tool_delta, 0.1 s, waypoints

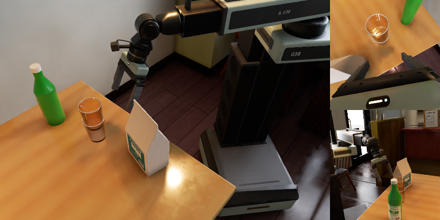R -145 623 702, -37 91 -22, -53 -1 85, 110. Camera 770, 0 70 71, 100 0 0

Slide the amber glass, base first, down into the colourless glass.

done
